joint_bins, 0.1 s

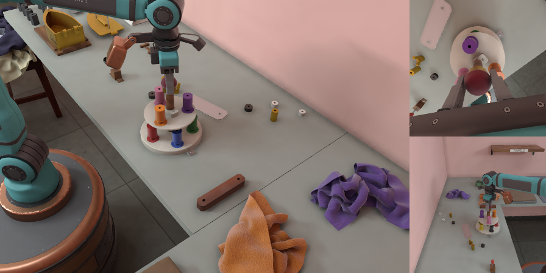R joints 39 -7 104 0 83 168, 466 -331 188, 0 0 -100, -45 -89 0, 45. Base. Camera 28 -1090 817, 44 58 -69, 81 -58 3

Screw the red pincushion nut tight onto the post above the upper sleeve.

128 128 128 128 128 128 80 128 128 128
